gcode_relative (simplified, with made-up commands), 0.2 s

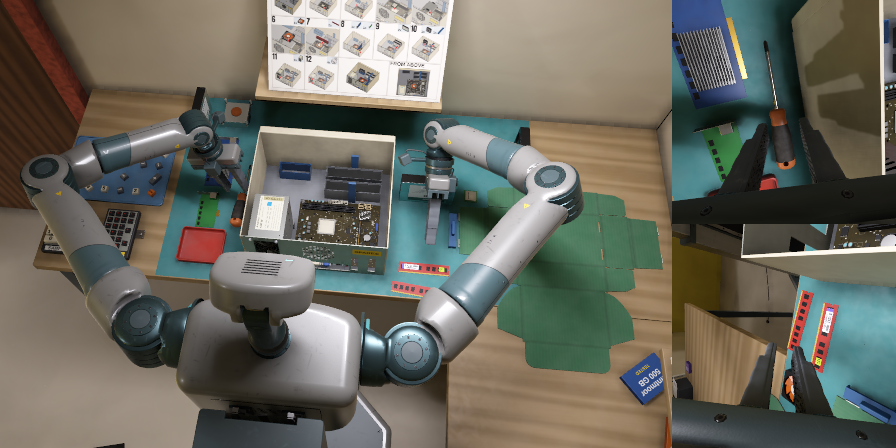R 457 -302 985, -71 0 -71, 71 0 -71, 20. L 591 215 930, -1 -23 -97, -4 -97 23, 40. Base. Camera -240 -151 2401, 45 5 -89, 9 -100 -1

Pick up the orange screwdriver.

T2 G91 G1 X1.0 Y-2.8 Z-24.9
